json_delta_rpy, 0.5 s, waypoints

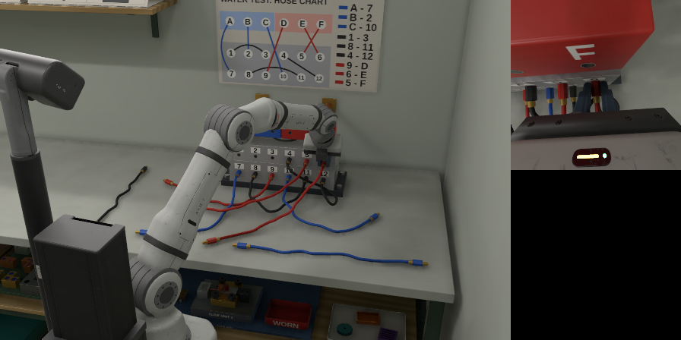R 754 -236 977, 53 6 -85, 11 -99 0, 16. Base. Camera -847 -581 1739, 85 30 -44, 33 -94 -1

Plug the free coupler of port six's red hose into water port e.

{"arm": {"position": {"x": -16.7, "y": 1.9, "z": 18.3}, "rotation": {"roll": 0.0, "pitch": 0.1, "yaw": 2.0}, "grip": 0.32}, "base": {"forward": -0.1, "left": 0.0, "turn_left": 0.0}}
